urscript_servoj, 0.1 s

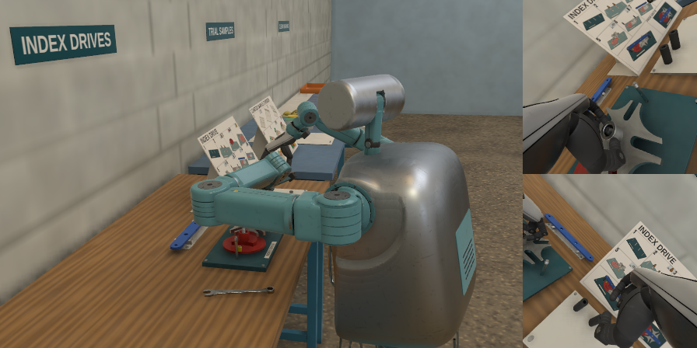R joints 80 63 -44 111 76 -84 21, 532 -303 143, 0 0 -100, 94 34 0, 13, tips 17 27 106, 18 66 108, 6 43 74. L joints 100 9 -87 108 52 -94 93, 483 -49 52, 0 -3 -100, -100 7 0, 13, tips 17 -27 108, 17 -65 109, 6 -45 63. Torso joints 225. Base. Camera -273 1158 632, 49 -82 -29, -86 -50 -2
servoj([1.4045, 1.1083, -0.7725, 1.9342, 1.3335, -1.4608, 0.3664]) # right
rq_move(221) # right
set_thumb([0.017, 0.027, 0.106]) # right
set_index([0.018, 0.066, 0.108]) # right
set_middle([0.006, 0.043, 0.074]) # right
servoj([1.7369, 0.1553, -1.5237, 1.8824, 0.9000, -1.6345, 1.6265]) # left
rq_move(219) # left
set_thumb([0.017, -0.027, 0.108]) # left
set_index([0.017, -0.065, 0.109]) # left
set_middle([0.006, -0.045, 0.063]) # left
set_torso([0.225])
set_base([0.000, 0.000, 0.0000])

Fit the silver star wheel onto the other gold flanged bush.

servoj([1.4037, 1.1099, -0.7720, 1.9365, 1.3340, -1.4604, 0.3674]) # right
rq_move(222) # right
set_thumb([0.018, 0.027, 0.107]) # right
set_index([0.017, 0.066, 0.108]) # right
set_middle([0.006, 0.043, 0.073]) # right
servoj([1.7275, 0.1535, -1.5292, 1.8829, 0.8885, -1.6315, 1.6317]) # left
rq_move(255) # left
set_thumb([0.020, -0.050, 0.094]) # left
set_index([0.022, -0.042, 0.093]) # left
set_base([0.000, 0.000, 0.0005])
